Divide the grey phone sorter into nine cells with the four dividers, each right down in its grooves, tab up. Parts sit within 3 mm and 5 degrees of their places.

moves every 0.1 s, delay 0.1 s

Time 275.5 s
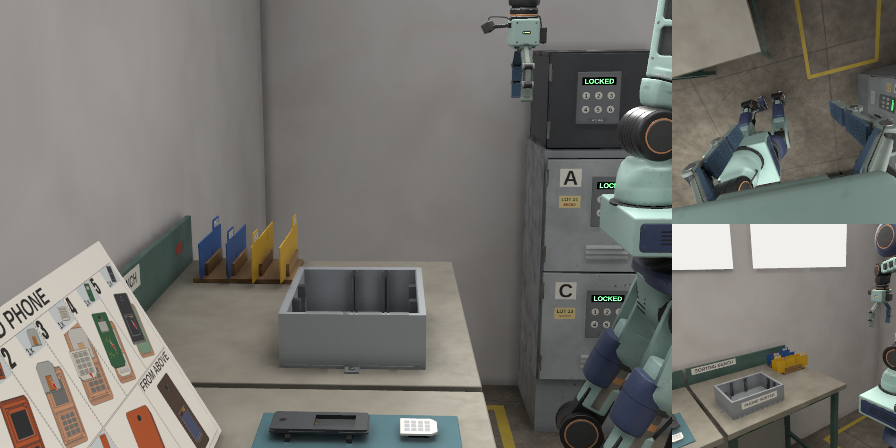C512 R609534760499600500505500600138e680459708

hold
R500497500
R500490500e500491500
R500482500e500482500
R500478500e500478500
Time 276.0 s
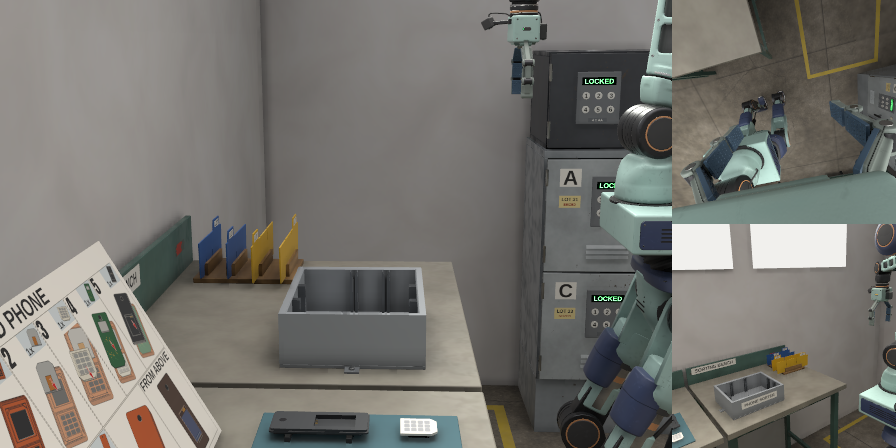C512 R609531760499600500505500600138e681458708

R500479500e500479500
R500484500e500481500
Re500489500
R500499500
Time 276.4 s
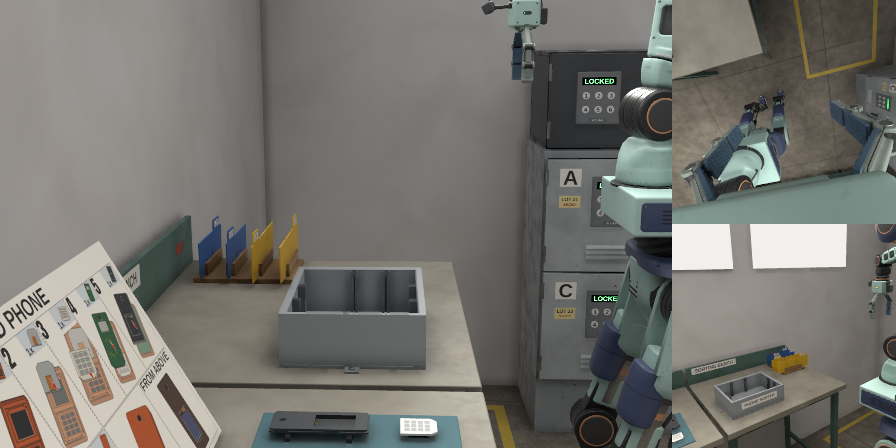C512 R609523760499600500505500600138e681449708

hold
hold
hold
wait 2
Re504501505
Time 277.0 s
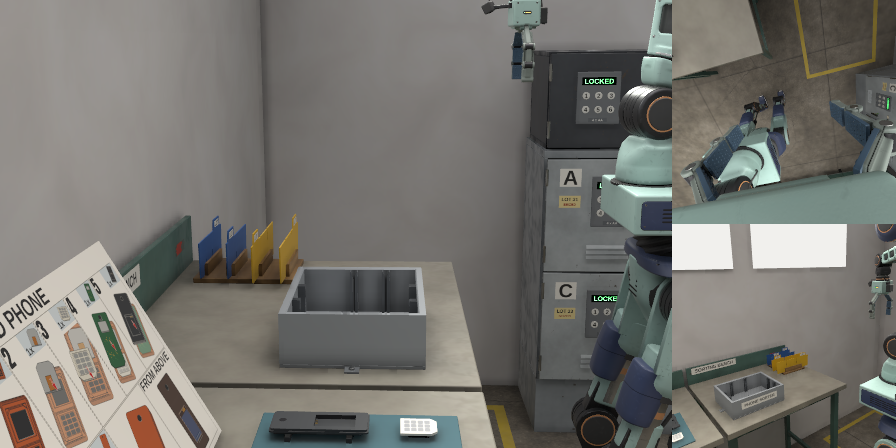C512 R609523760499600500505500600138e680448708

hold
hold
hold
hold
B502501500
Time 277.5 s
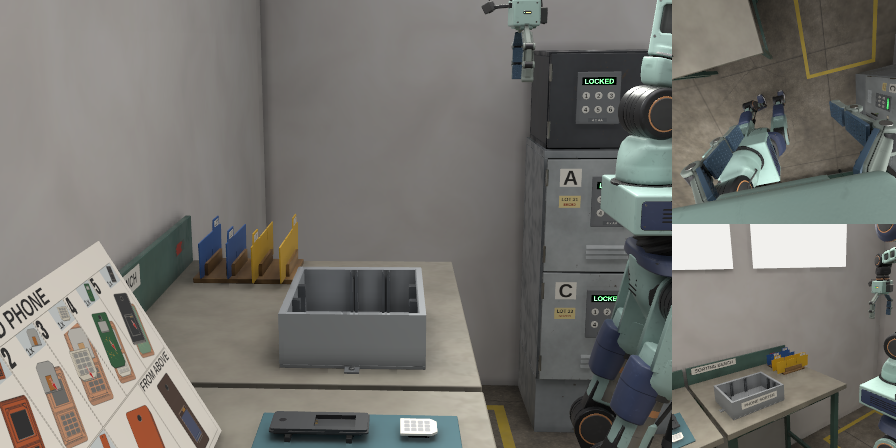C512 R609523760499600500505500600138e682449709

B510505500
B521510499
B532515499
B541519499
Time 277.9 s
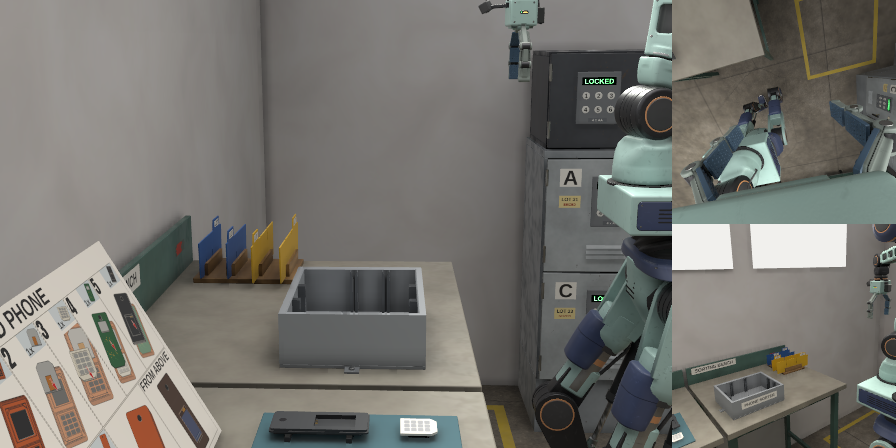C512 R603523758499600500506500600138e674449706

B548523499
B554526498
B557527498
B559528498
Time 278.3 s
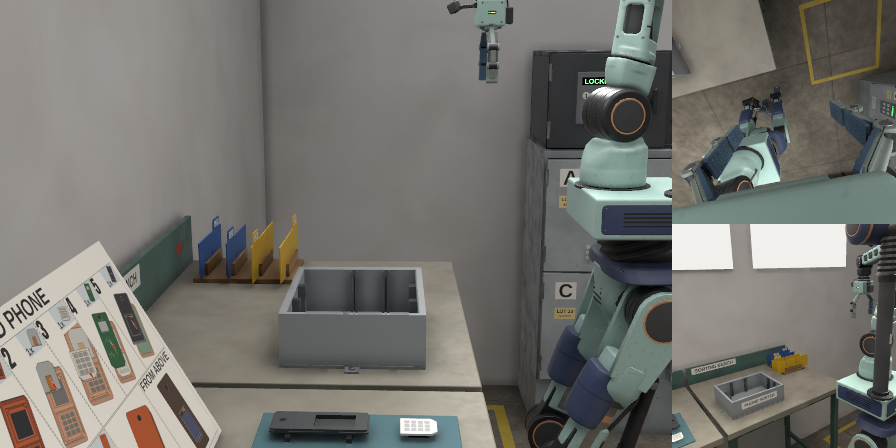C512 R585523750499600500506500600138e657449699

B558528498
B556527498
B552524498
B546521498
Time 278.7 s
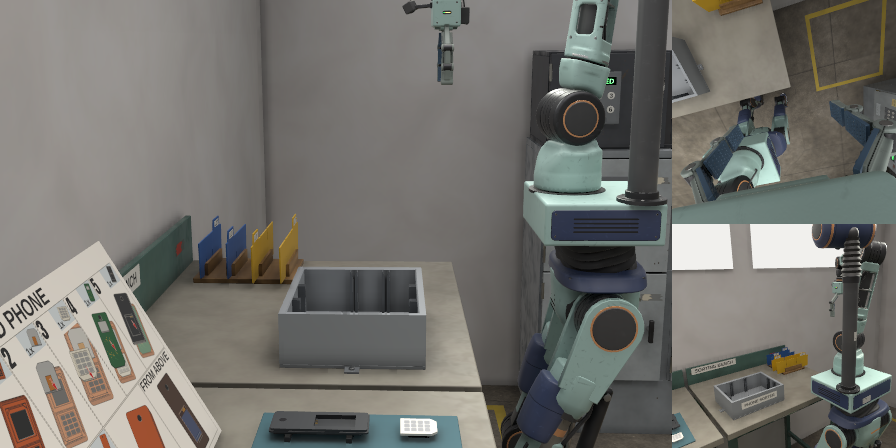C512 R556523739499600500507500600138e625449686

B538518499
B528514499
B517508500
hold
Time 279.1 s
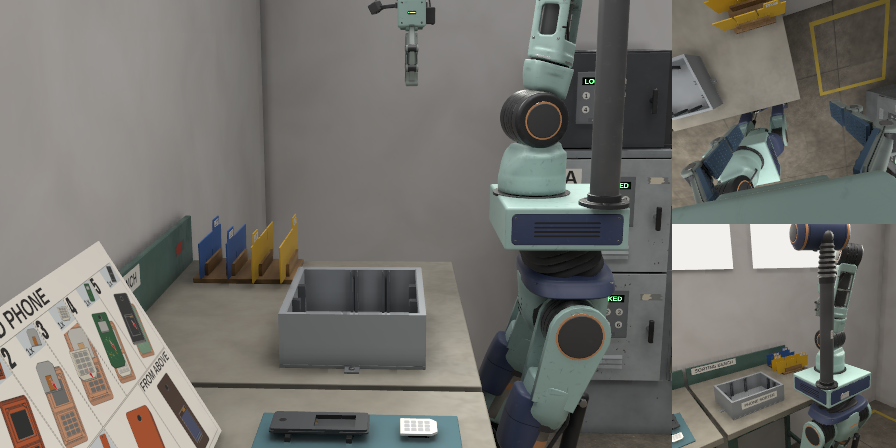C512 R540523733500600501507499600138e612449681

hold
hold
hold
hold
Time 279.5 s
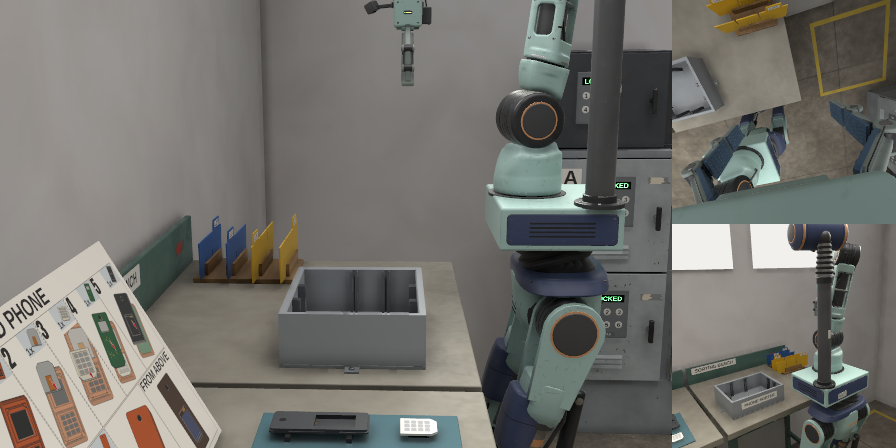C512 R540523733499600500507500600138e612449681

hold
hold
R496503500500503500460
R490506499500506500460
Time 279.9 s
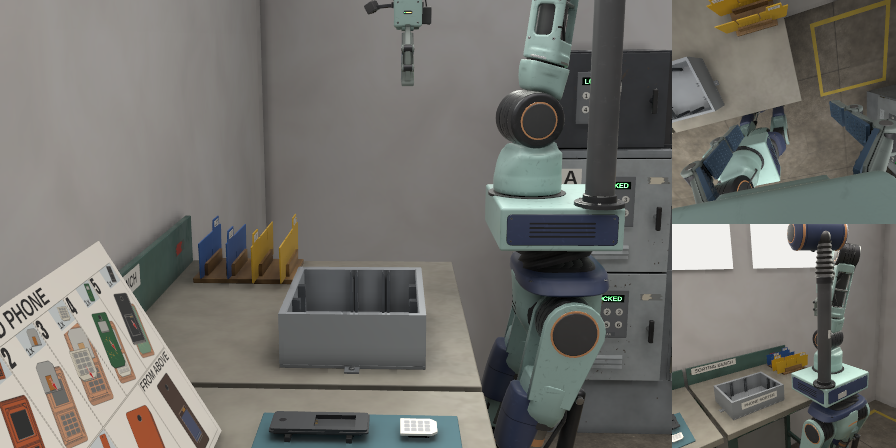C512 R540523733499600500507500600138e612449681

R481512498500511500460
R473517498500515500460
R467521497500518500460
R464523497501519500460
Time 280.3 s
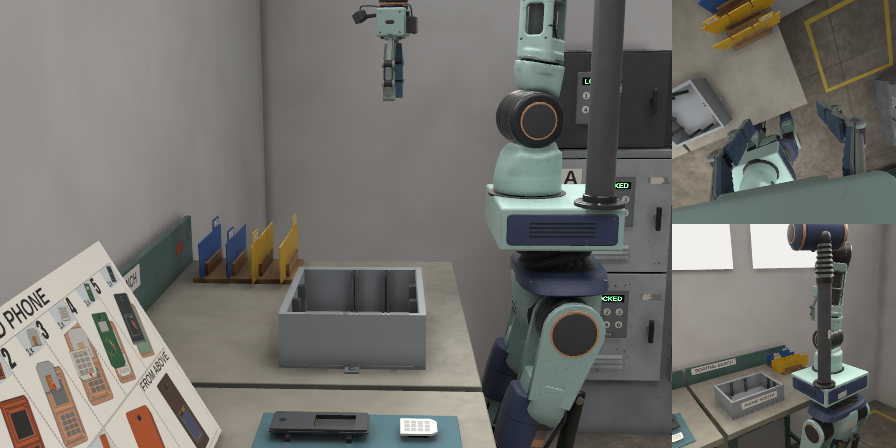C512 R531529732500600500526500597099e603447680

R463524496501519500460
R462524496500519501460
R462524497500519501467
R463524497501519501500
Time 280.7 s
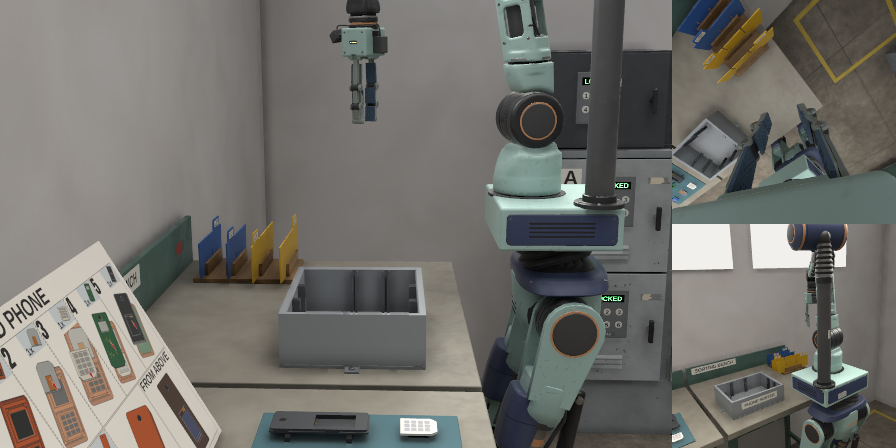C512 R513541731500600500555500583034e578448677

R463524496501519501500e457511491
R462524496500519501500
R462524496500519501500
R463524497501519501500
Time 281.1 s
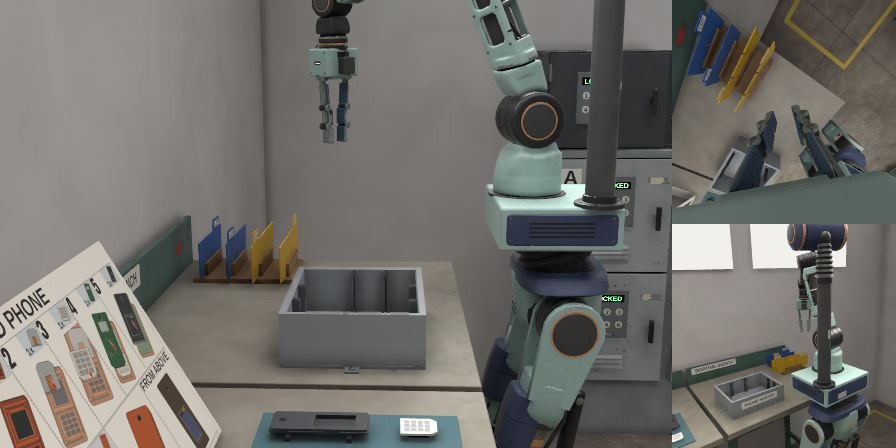C512 R498550730501600500574499567030e563453675

R463523497501519501500
R463523497500519501500
R464524497500519501500
R464526497500519501500
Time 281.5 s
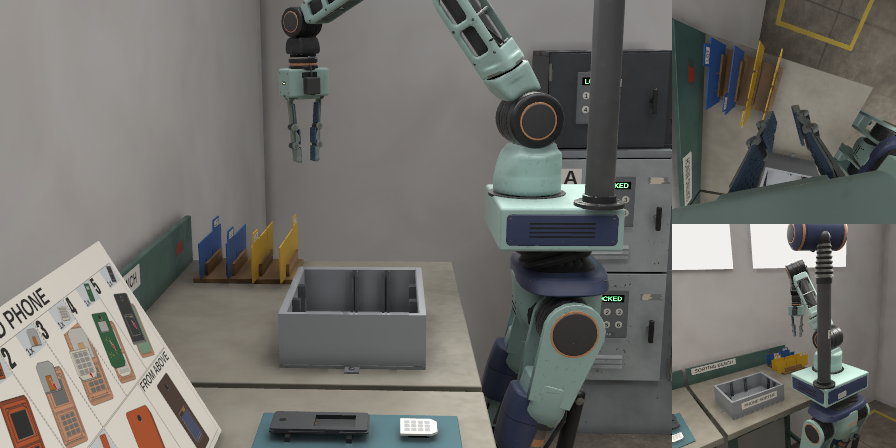C512 R482561728501600500591499542030e546461673

R464527496500519501500
R465528497501519501500
R468531497501519501500
R472533497500519501500
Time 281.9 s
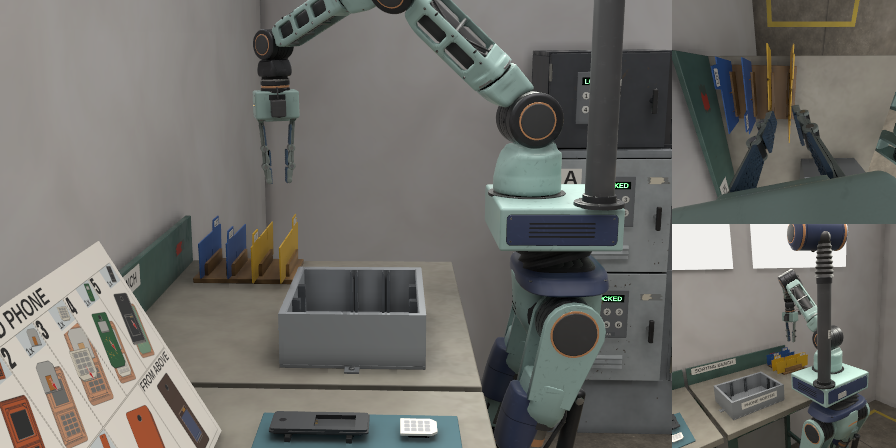C512 R467573727501600501599499515030e532473673

R479531498500516501500
R485528499500513501500
R492520500500508501500
R497513500500504501500e494508497
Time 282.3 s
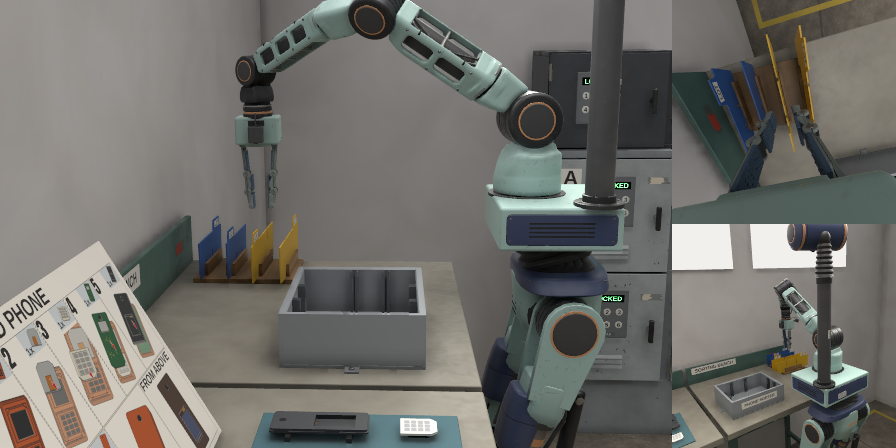C512 R459586726501600500600499492030e522484674

R500507500
R500504500
hold
hold
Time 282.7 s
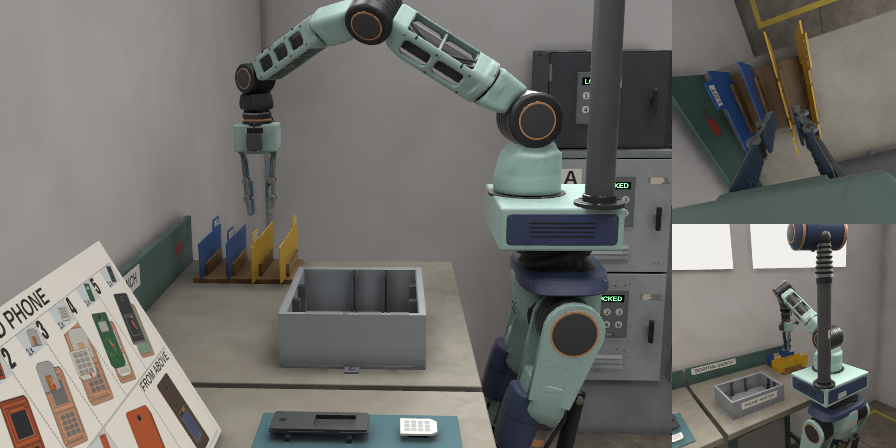C512 R458589727500600500599500490030e520487673

hold
R501505499
R501512499
R501522499
R501530500
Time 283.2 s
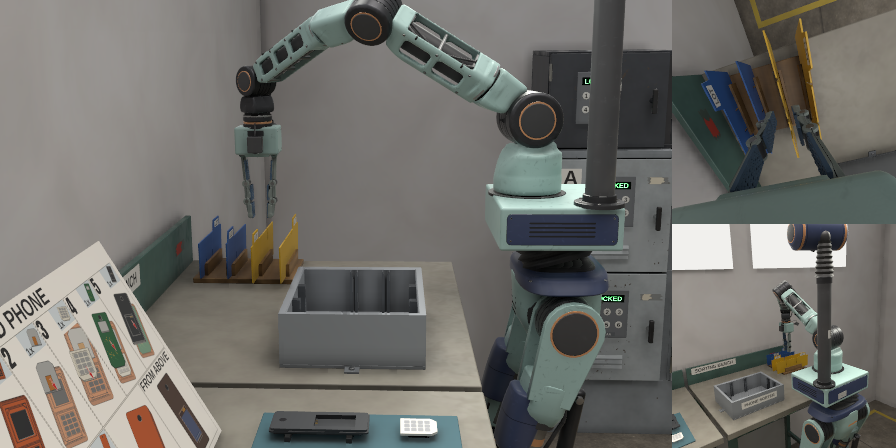C512 R459591726500600500600500490030e520487673

R502532500
R501528501
R500518501
R500509500
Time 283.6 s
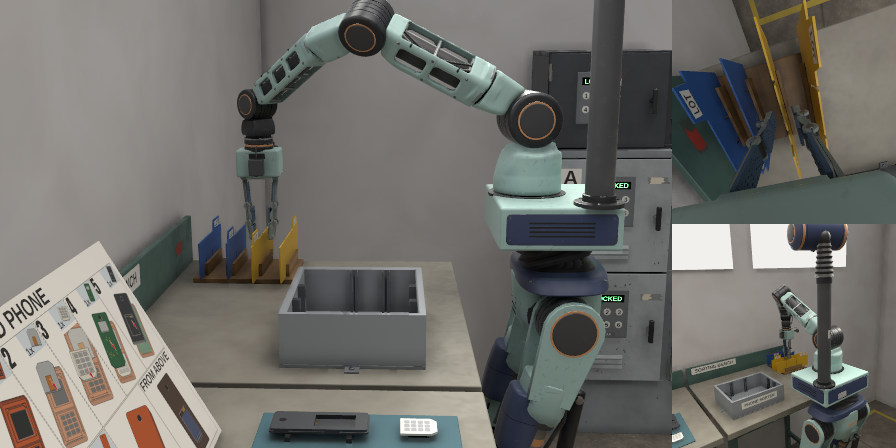C512 R459604726500600500600500490030e516493674

R500504499
hold
hold
R500499500500500500470
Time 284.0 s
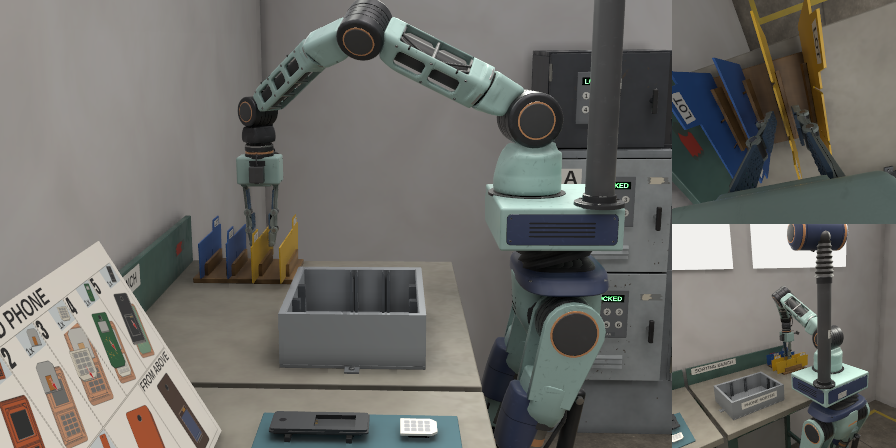C512 R459607726500600500600500490030e516494674

hold
hold
hold
hold
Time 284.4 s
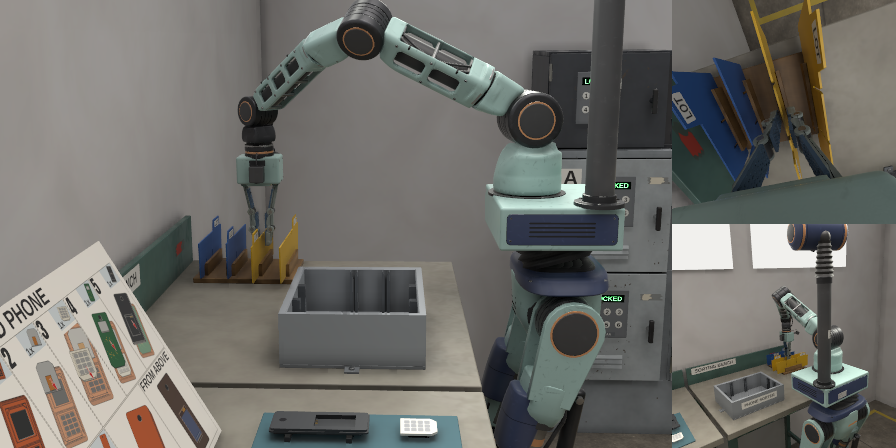C512 R459606726500600500600500490007e516494674

hold
hold
hold
R500495500
